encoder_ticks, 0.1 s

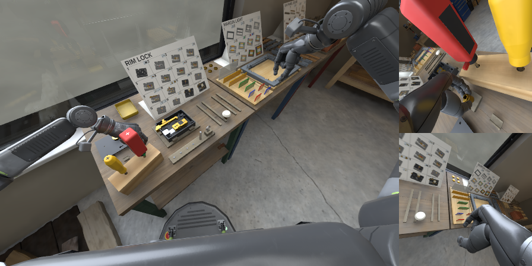R joints 89 63 -61 100 70 -86 33, 529 -345 282, -2 -2 -100, 100 0 -2, 14, tips 15 26 124, 16 67 125, 6 43 74, -10 40 66, -21 39 60. L joints 55 61 -60 102 101 -64 -55, 421 229 42, 0 0 -100, -9 100 0, 11, tips 14 -33 124, 25 -59 126, 6 -60 125, -10 -40 61, -21 -40 55. Torso joints 259. Base. Head -6 51. Camera 101 -8 558, 57 -6 -82, -10 -100 1
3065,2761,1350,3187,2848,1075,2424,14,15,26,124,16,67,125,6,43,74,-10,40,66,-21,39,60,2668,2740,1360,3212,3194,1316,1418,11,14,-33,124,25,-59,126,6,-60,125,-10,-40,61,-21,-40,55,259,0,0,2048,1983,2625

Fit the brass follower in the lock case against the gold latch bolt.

3065,2761,1350,3187,2849,1075,2424,14,15,26,124,16,67,125,6,44,73,-10,40,66,-21,39,60,2679,2744,1367,3220,3199,1304,1429,0,17,-51,118,22,-49,122,6,-54,122,-10,-40,59,-21,-41,53,259,0,0,2048,1984,2625
